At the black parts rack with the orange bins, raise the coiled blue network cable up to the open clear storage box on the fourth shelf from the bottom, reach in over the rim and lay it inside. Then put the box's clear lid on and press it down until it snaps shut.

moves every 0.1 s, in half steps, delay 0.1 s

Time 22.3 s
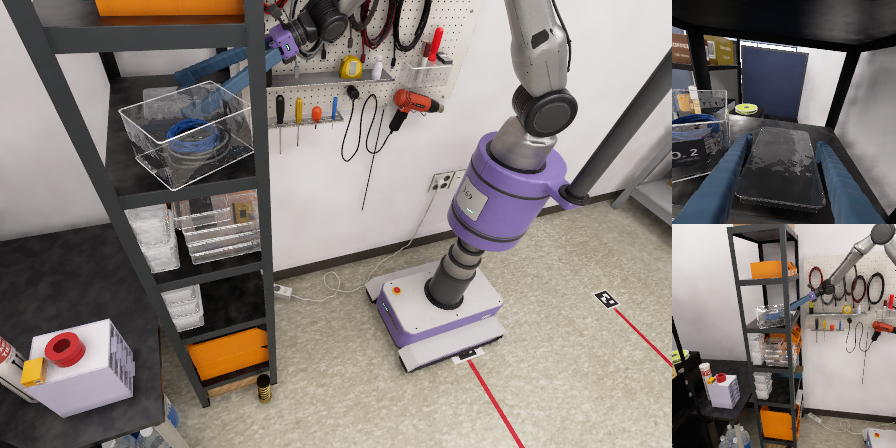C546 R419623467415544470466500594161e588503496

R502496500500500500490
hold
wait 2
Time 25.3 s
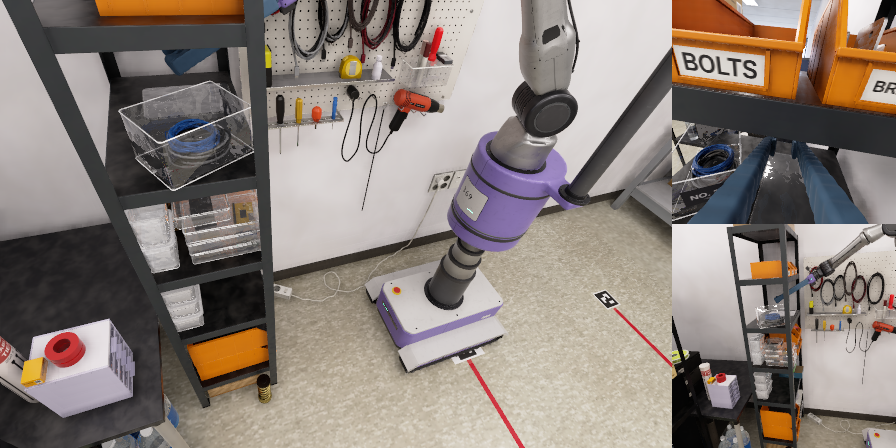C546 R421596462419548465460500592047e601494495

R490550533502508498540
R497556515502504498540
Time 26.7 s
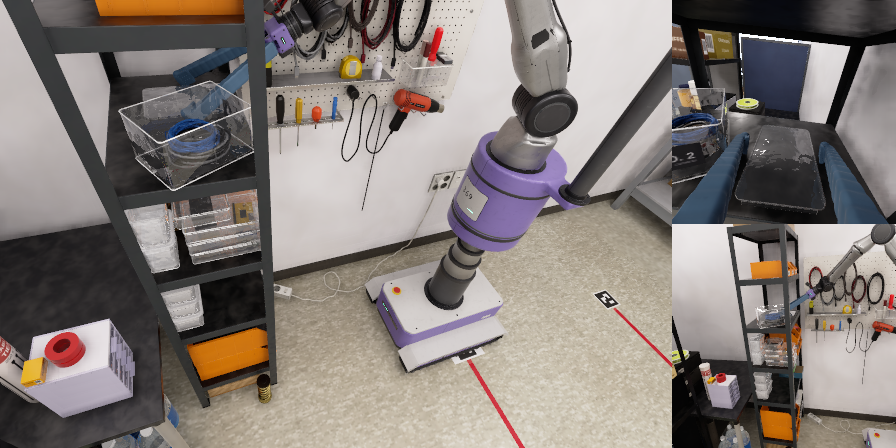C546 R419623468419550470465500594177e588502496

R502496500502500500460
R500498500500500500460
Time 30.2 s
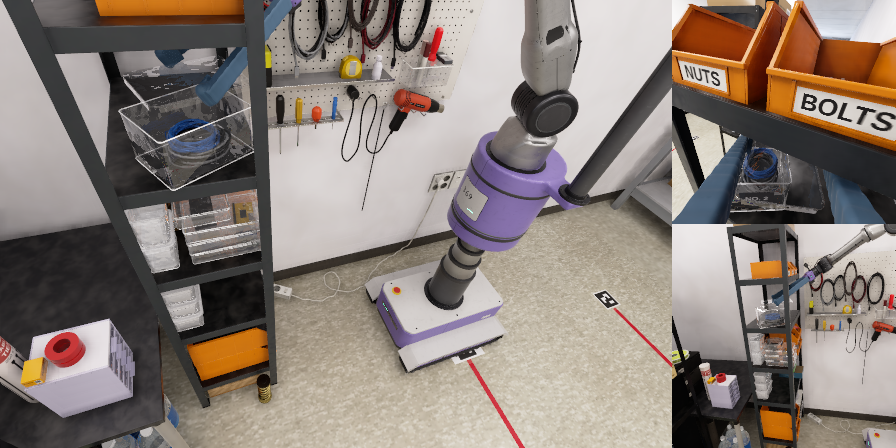C546 R435591431433549445436499577160e604493491

R529500439498480500500
R522498457496486501500
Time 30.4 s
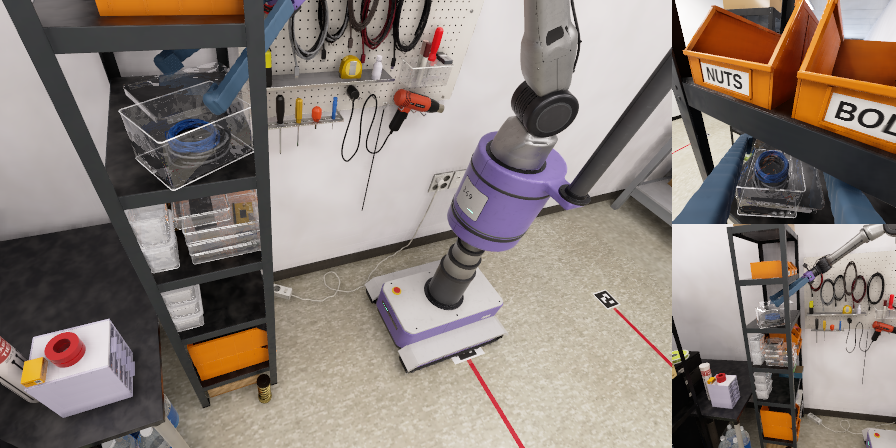C546 R439592421438549439429499571160e603493490

R512496479498492500500
hold
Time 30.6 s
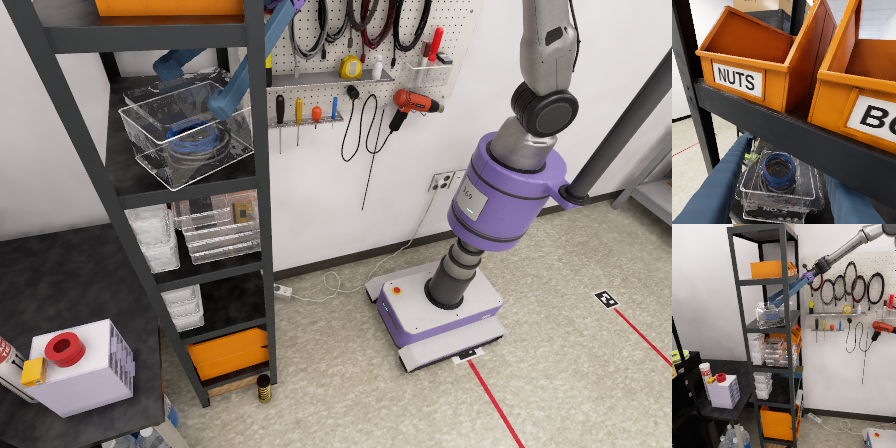C546 R441592417441549436426500568160e601494489

R502496502
hold
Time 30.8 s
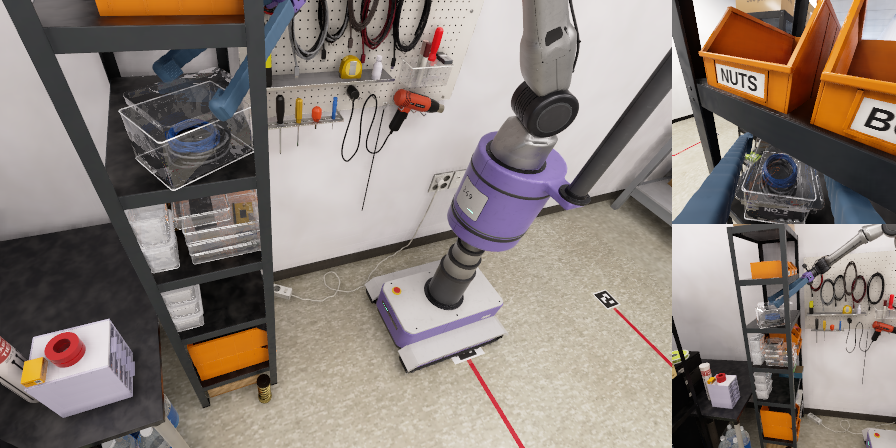C546 R441592417441549435426499567160e601494489

hold
hold
R496498493498500500500
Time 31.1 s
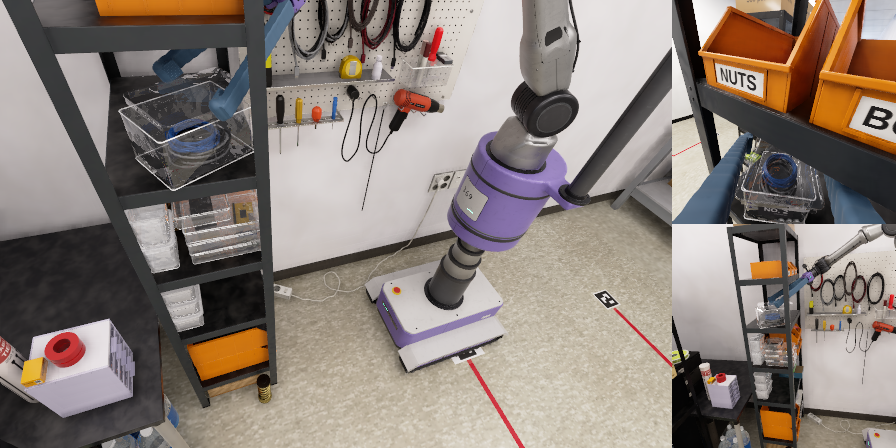C546 R441592417441549435426500567160e601494489

R493498485496500503500
R489500484
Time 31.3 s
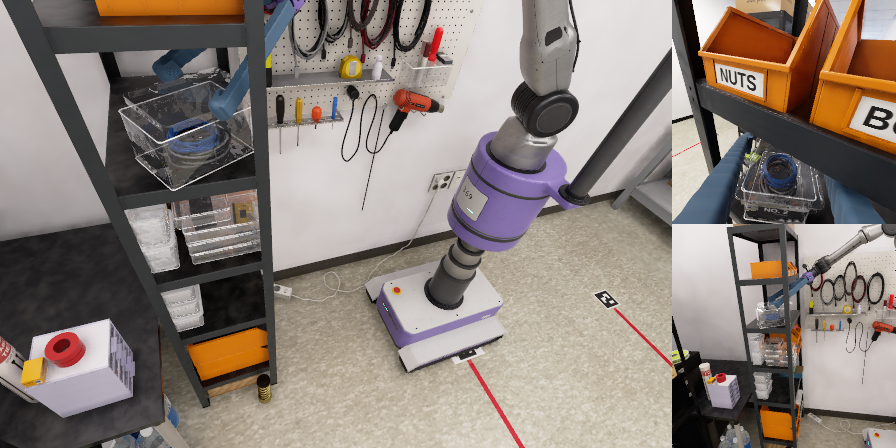C546 R441592416441548435426500567160e600495489

R491500487496502503500
R496504493
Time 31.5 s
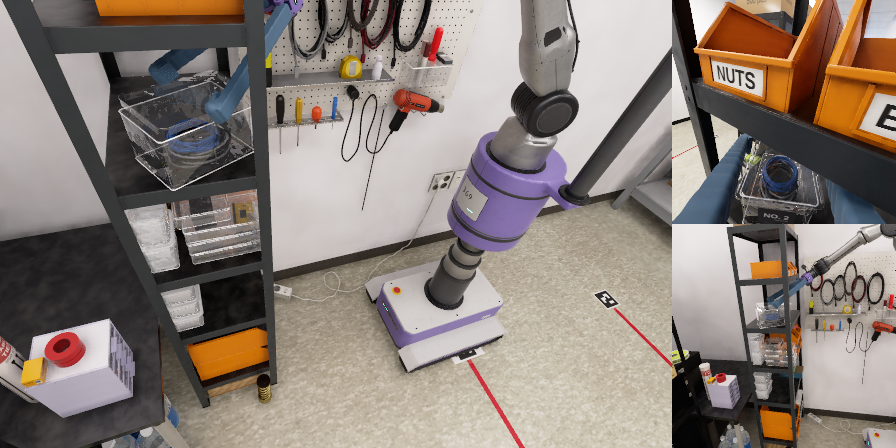C546 R439592414441547435426500567160e599495489

R500510498
R500512498502500500500
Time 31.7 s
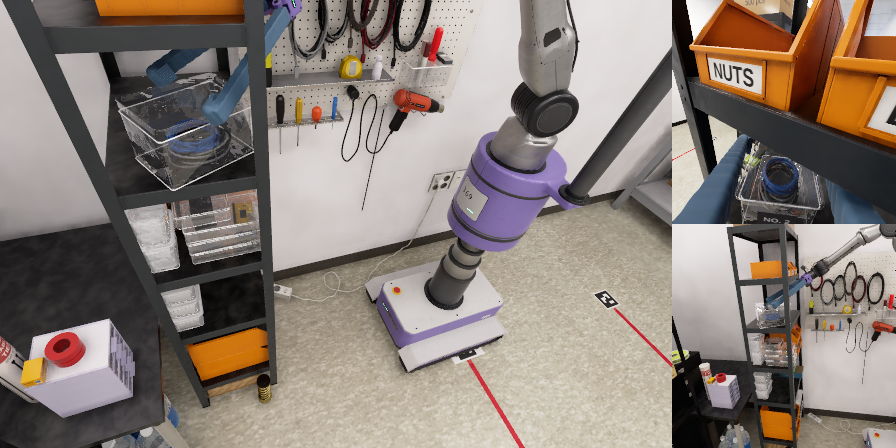C546 R438593413440546434426500568160e598496488

R498510498504500497500
R500512498505500495500
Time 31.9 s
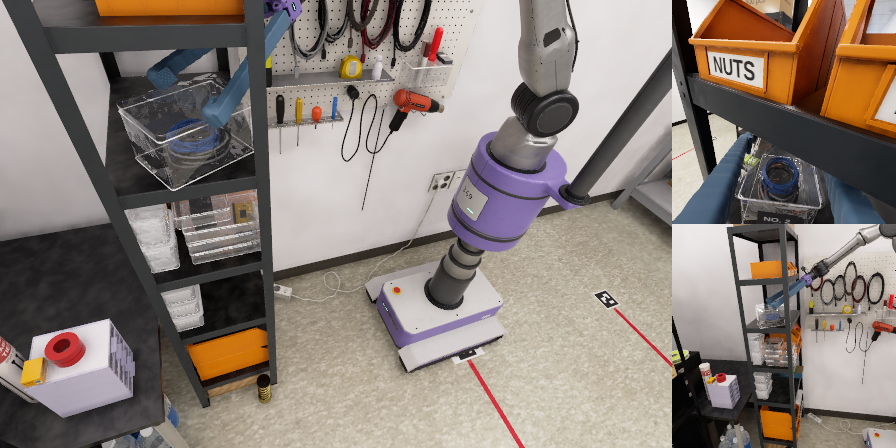C546 R438594413440546435426500568160e598496488

R500514498
R500514500500500500500
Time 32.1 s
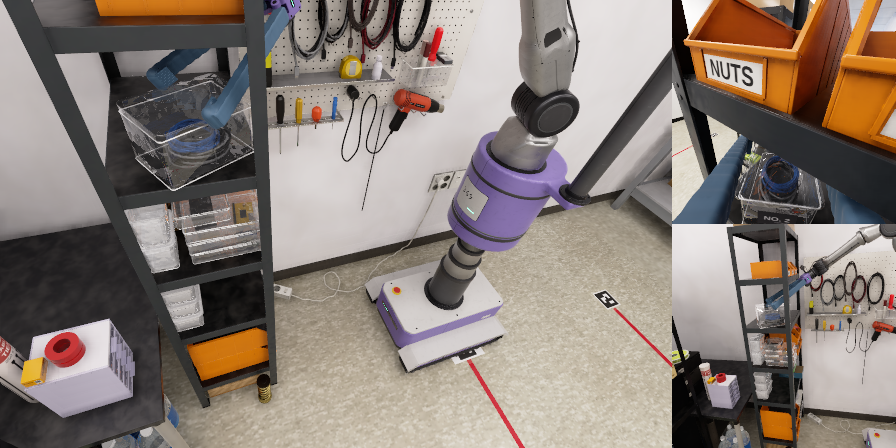C546 R438595413441550436426499568159e598496487

hold
hold
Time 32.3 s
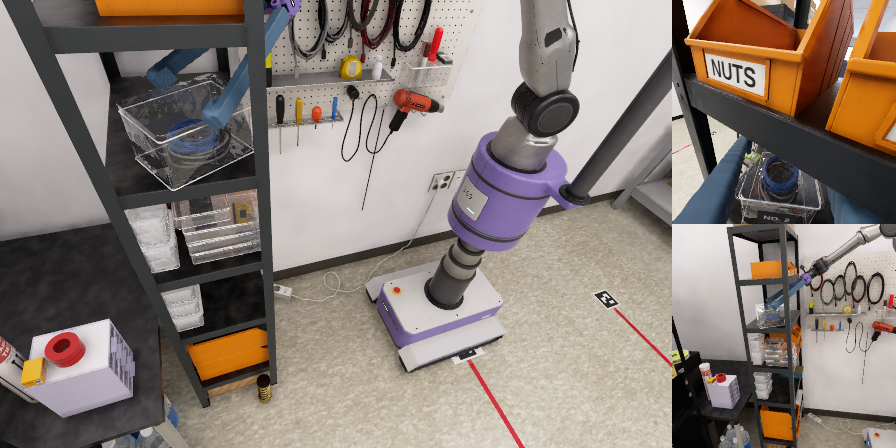C546 R439595413441550437426498568159e598496487

R500506498
R500500498
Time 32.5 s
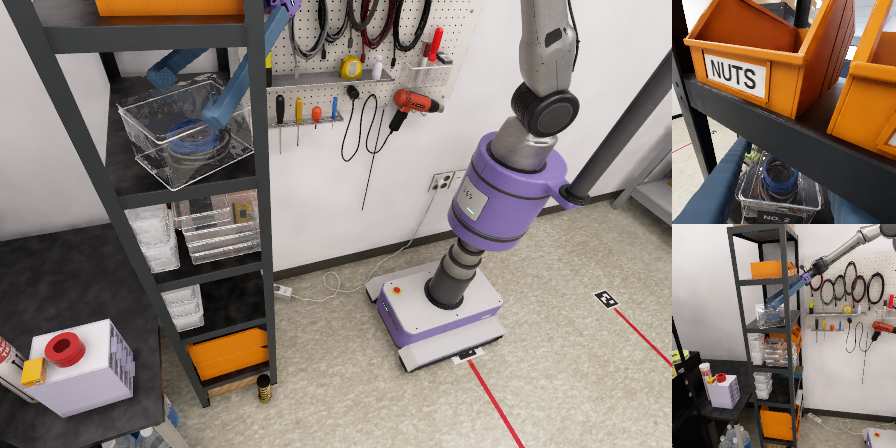C546 R439595413441551437426498568159e598496487

R498494498
R498490498
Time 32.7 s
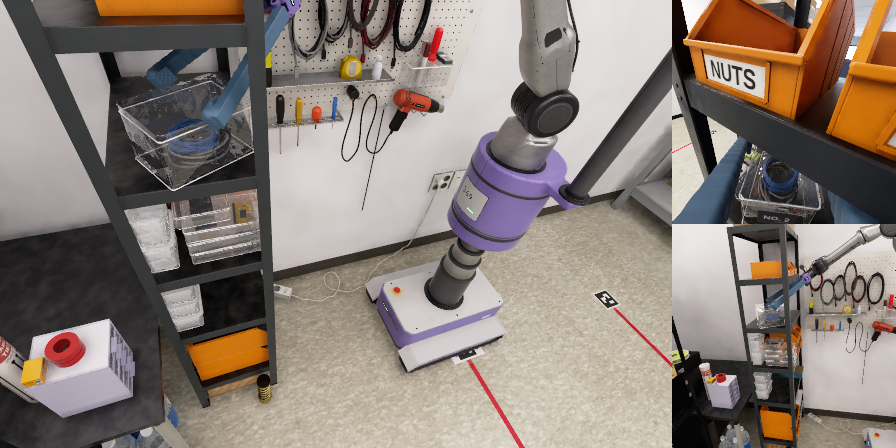C546 R438595413441551437426499568159e599496487

R500490500
hold
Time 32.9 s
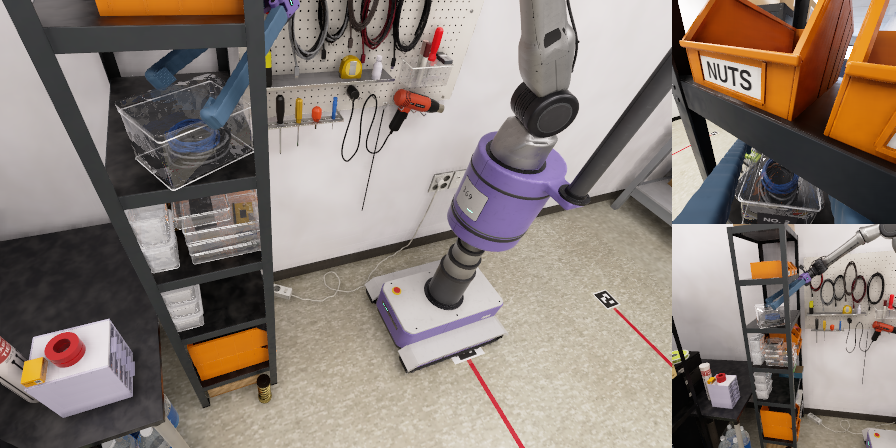C546 R438594413441550436426500568159e598496487

hold
hold
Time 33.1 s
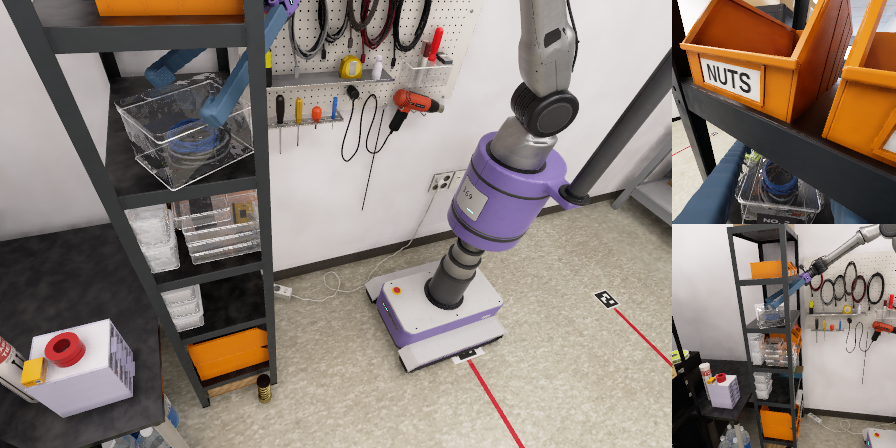C546 R438594413441550436426500568159e598496487

R500496502500498500500
R500498502
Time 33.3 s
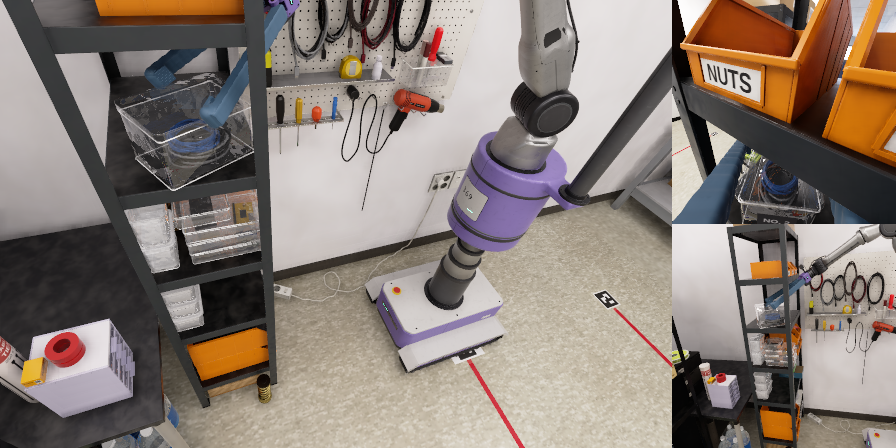C546 R438594413441550436426499568159e598496487

R502502502500498498500
R502504502
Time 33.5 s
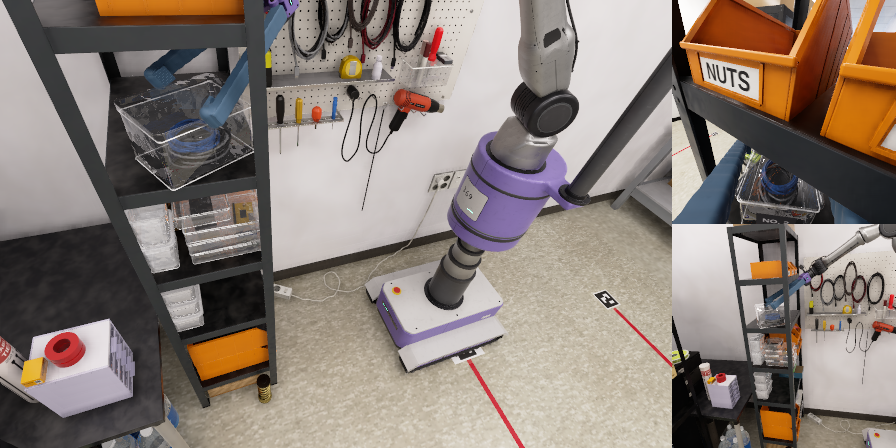C546 R438594413442550436426500567159e598496487

R502504500
R502506500
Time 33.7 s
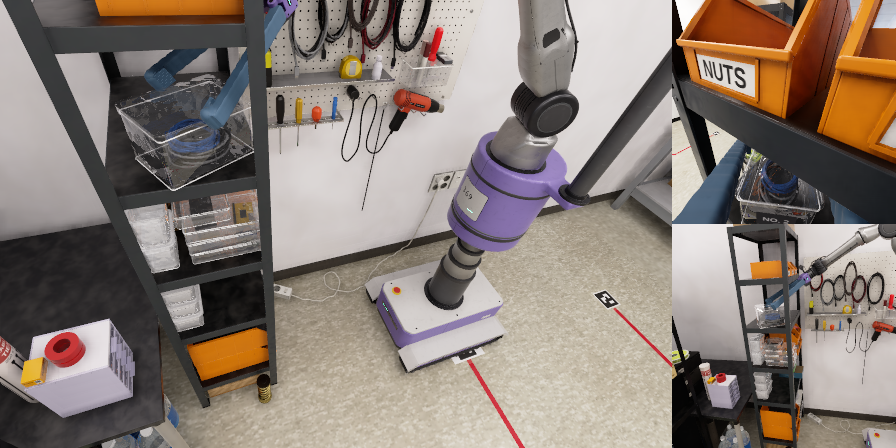C546 R438595413442550436426500567159e597497487

R502506500
R502504502
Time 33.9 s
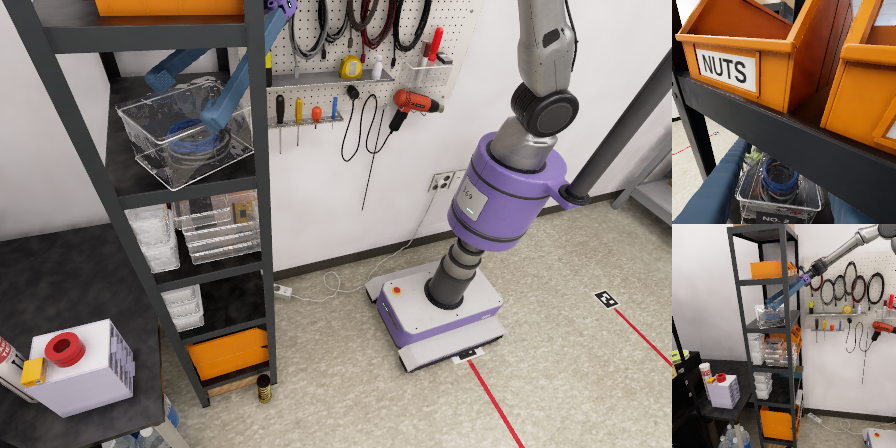C546 R438596413442550436426500567159e597497487

R502502502
hold
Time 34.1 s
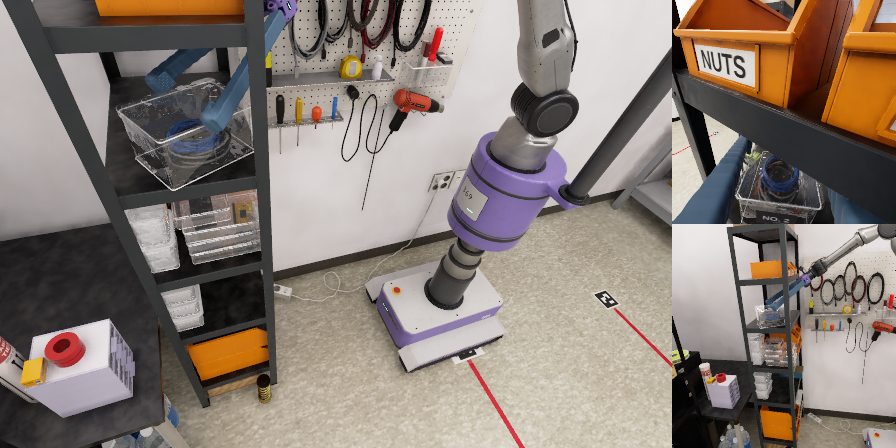C546 R438597413442550436426500567159e596497487

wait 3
R502506502
R502514502
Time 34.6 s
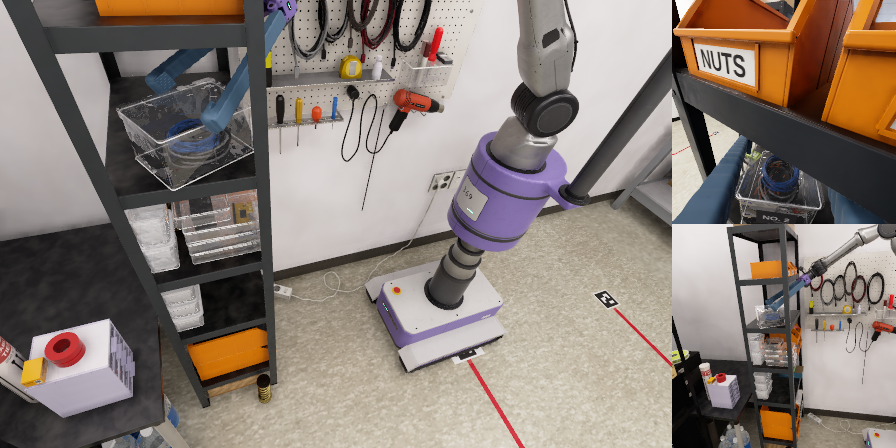C546 R438597413442550436426500567159e596497487

R502520502
R502524500
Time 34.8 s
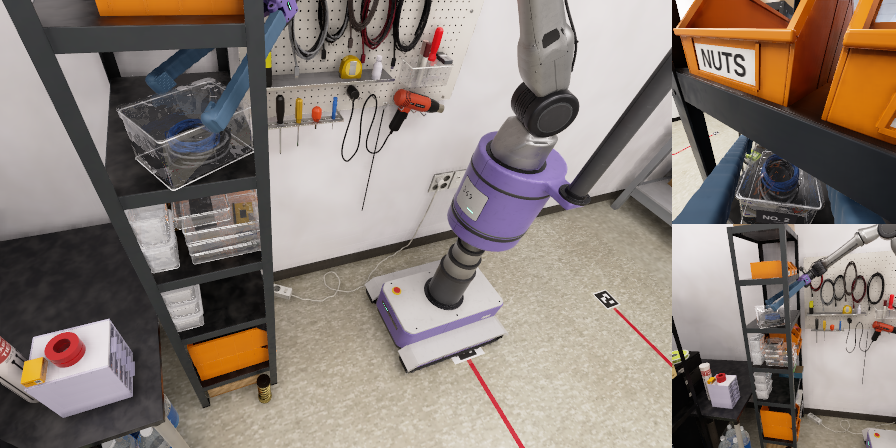C546 R438597413442550436426500567159e596497487

hold
hold
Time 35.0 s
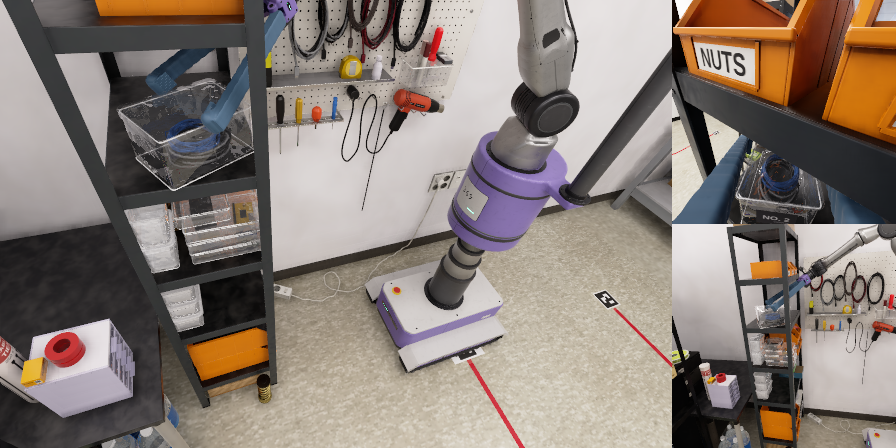C546 R438597413442551436426500567159e596497487

R502512500
R502502500
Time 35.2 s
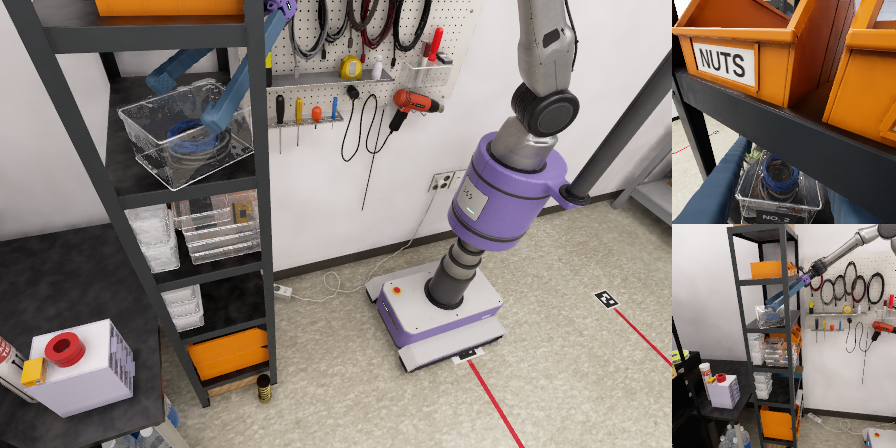C546 R438597413443551436426500567159e596497487

R502494500
R502488500
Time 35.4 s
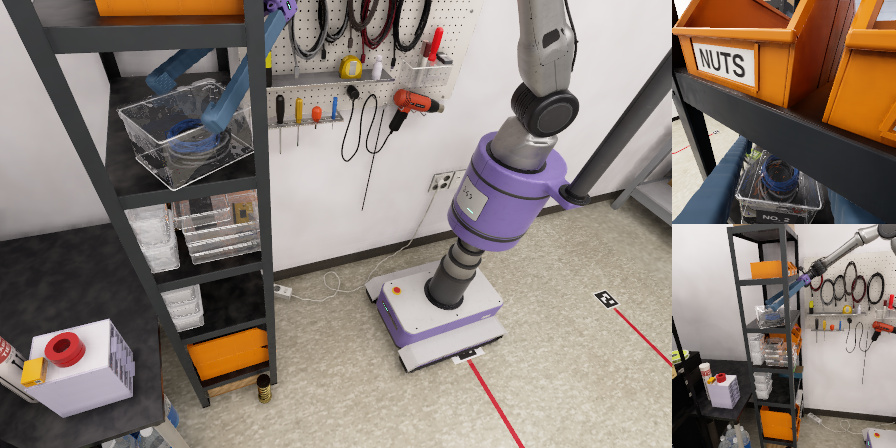C546 R438597413443551436426500567159e596497487

R502486500
hold
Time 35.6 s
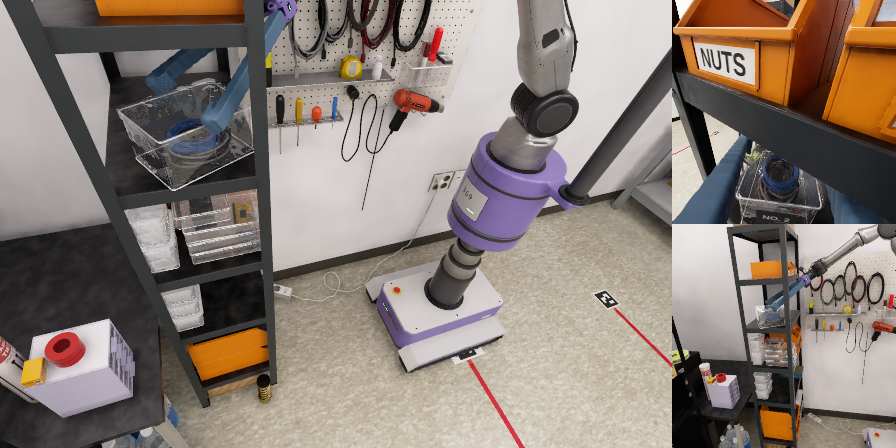C546 R438597413442550436426500567159e596497487

hold
R502492502
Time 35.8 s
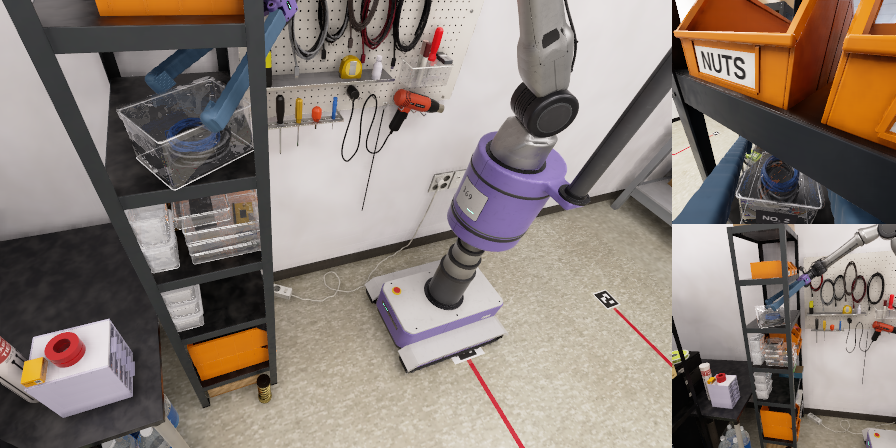C546 R438596413442550436426500567159e596497487

R502494502
R502498502
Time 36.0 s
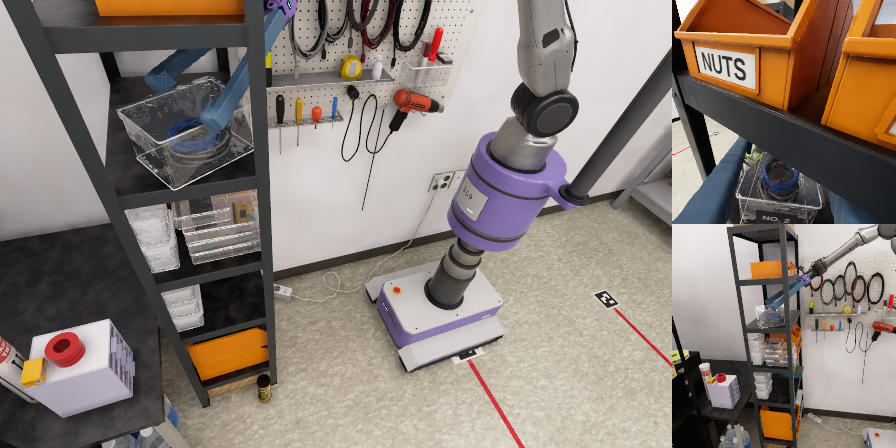C546 R438596413442550436426500567159e597497487

R502504502
R504502501500500500490
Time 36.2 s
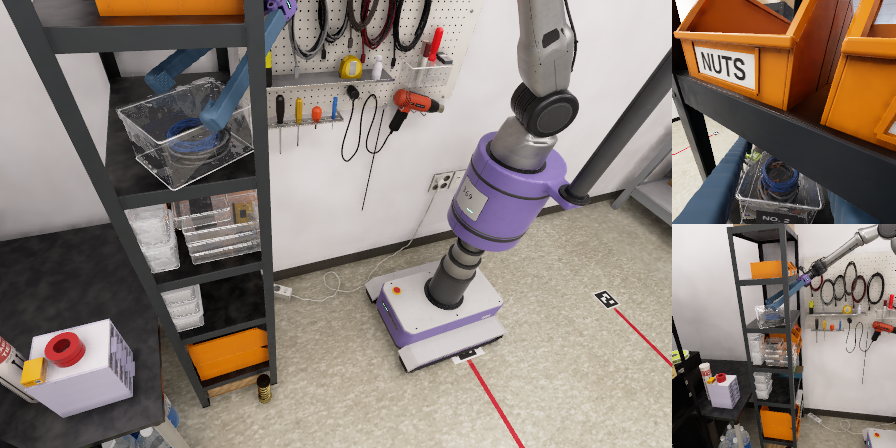C546 R438596413442550436426500567158e596497487

hold
hold
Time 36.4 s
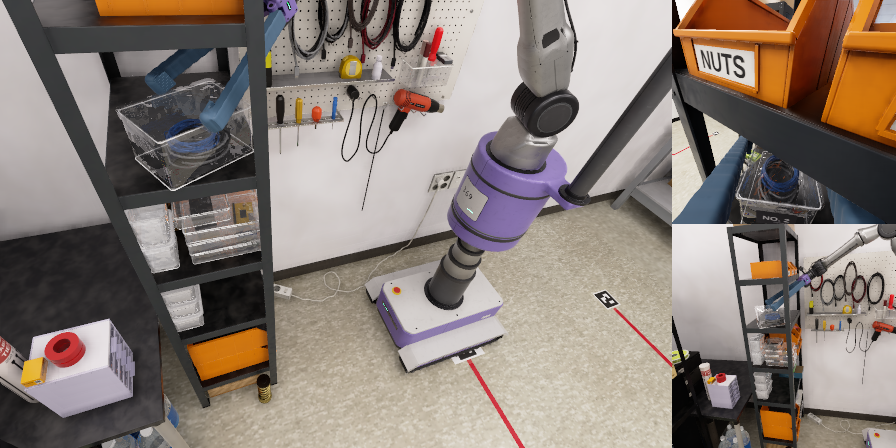C546 R438597413442550436426500567157e596497487

hold
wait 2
R502502502500500500518
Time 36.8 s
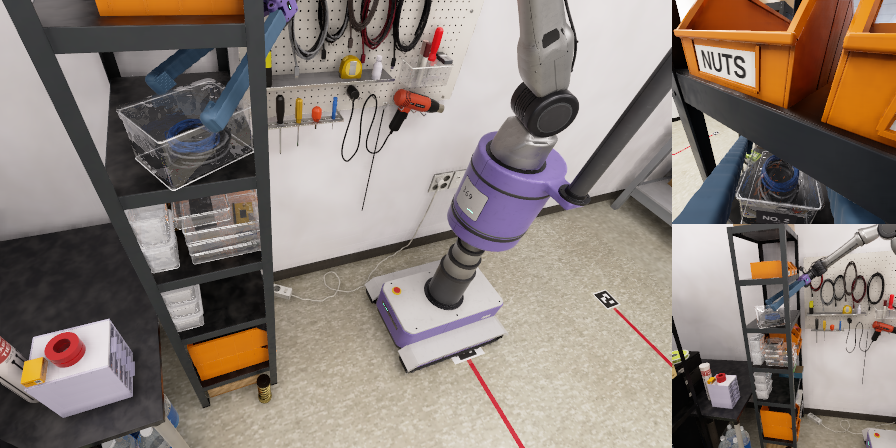C546 R438597413442550436426500567157e596497487

hold
hold
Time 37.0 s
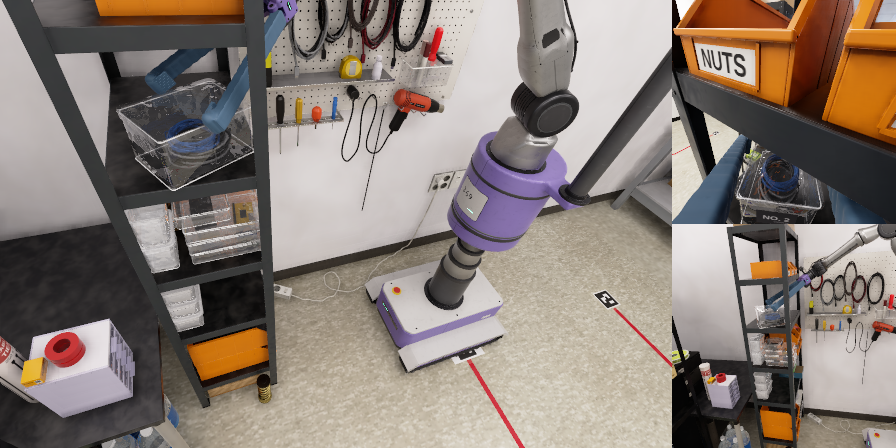C546 R438597413442550436426500567174e596497487

hold
R510488508498500502500
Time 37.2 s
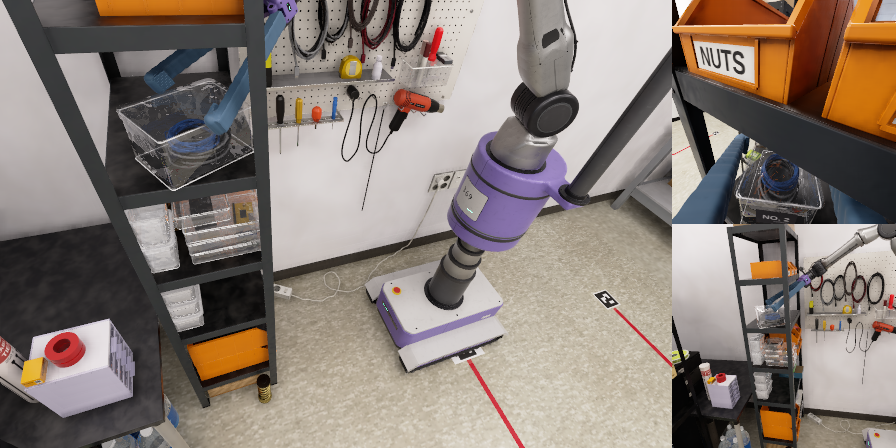C546 R438597413442550436426500567176e596497487

R523472522495500505500
R536462540495502505500
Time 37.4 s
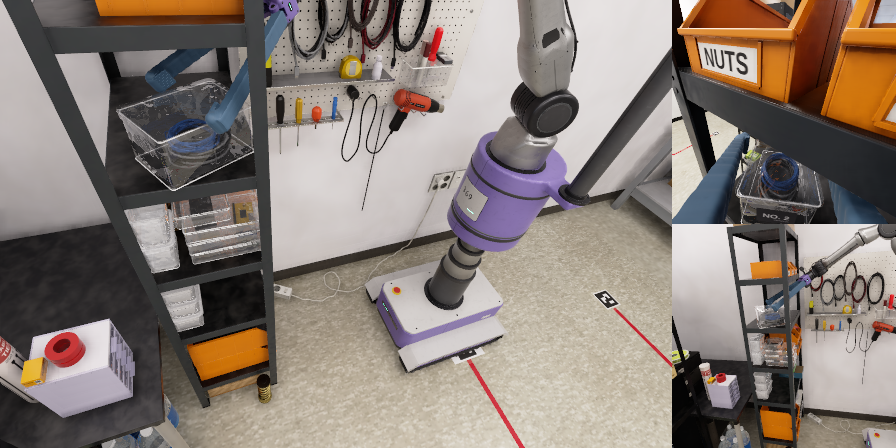C546 R439596414442549435426500567176e597497488

R547464554496502503500
R556472564
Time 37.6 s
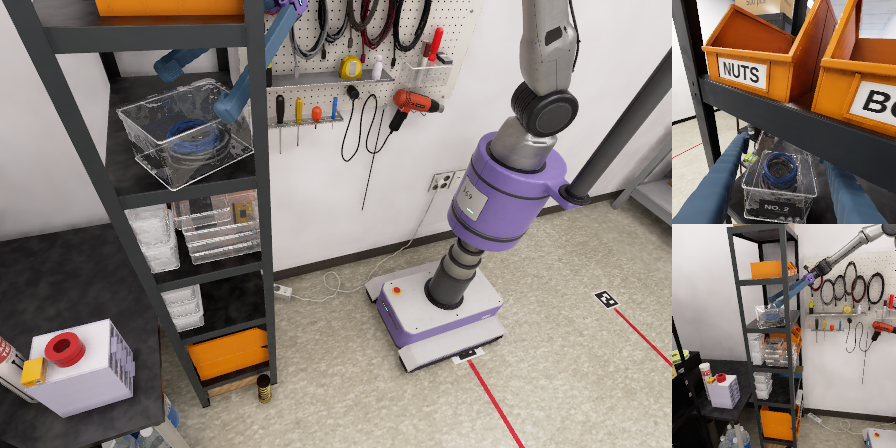C546 R443592419440546435426500568176e601494490

R564480575
R573482581502502498500
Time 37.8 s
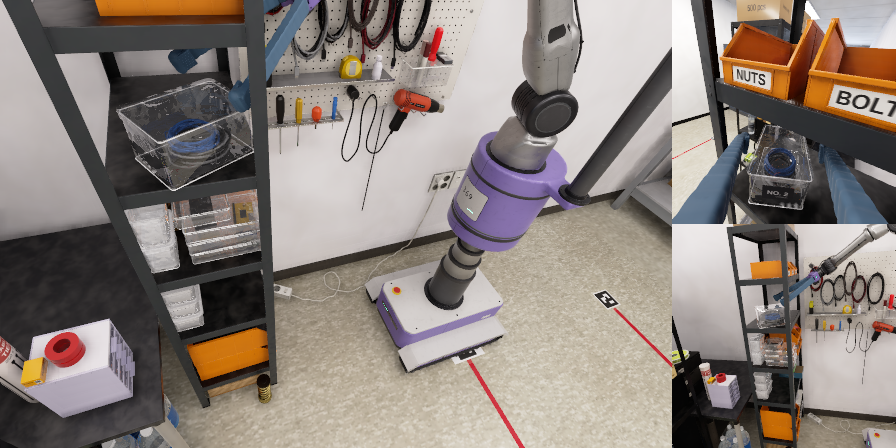C546 R449590426439546435427500568176e607491493

R583482578503506495500
R588482566505508495500
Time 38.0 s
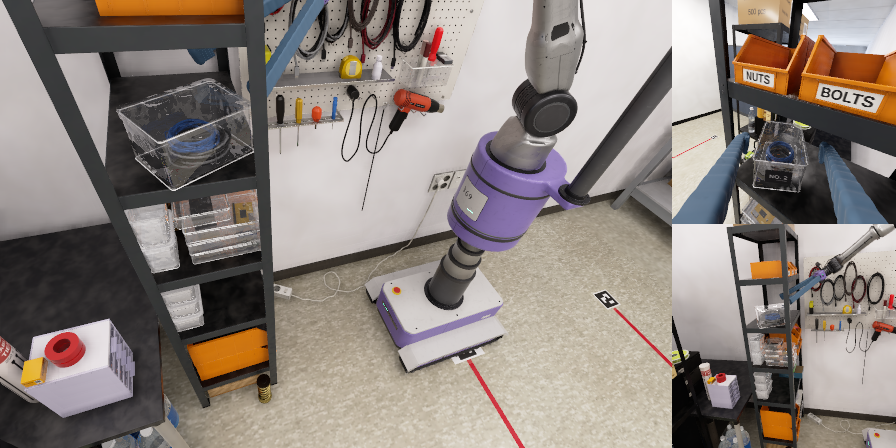C546 R457588435438546436428500569176e614488496

R592482553505510495500
R584484543505510493500
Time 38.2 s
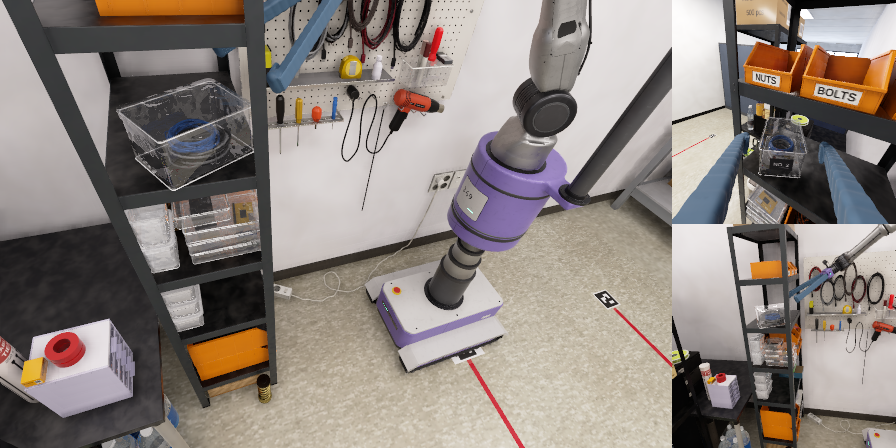C546 R466586442436547439431499572176e624484497

R565488530505508493500
R538494519503506495500
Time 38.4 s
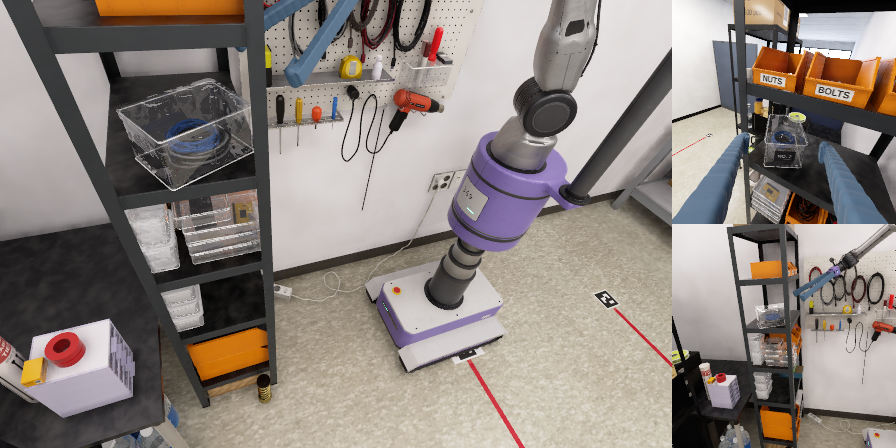C546 R475585446434548442434500575176e635480497

R516498507
R504498501
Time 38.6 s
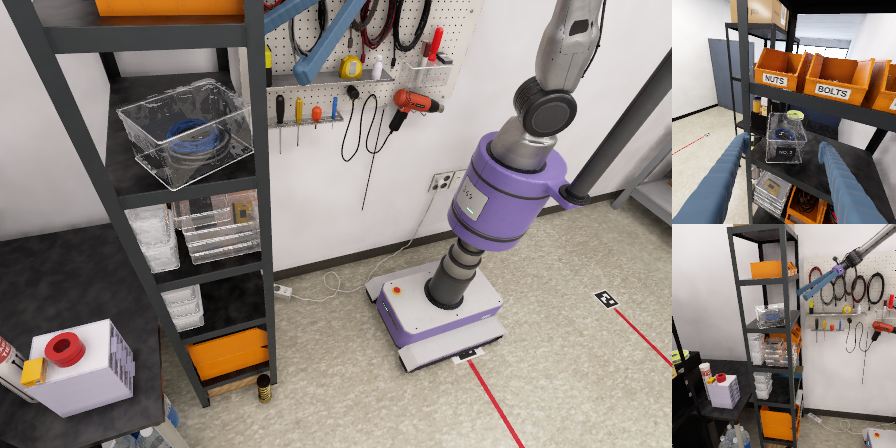C546 R478585447433549444435500576176e641479496

R500498500502498498500
hold
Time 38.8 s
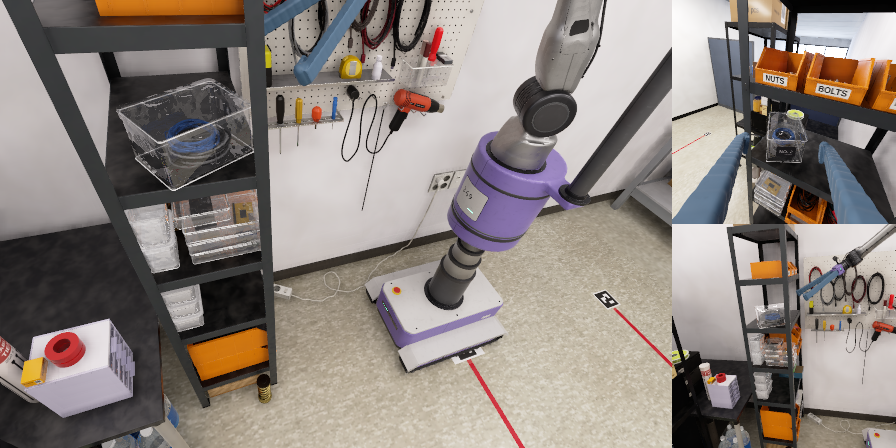C546 R478585447434550444435500576176e642479496

hold
hold
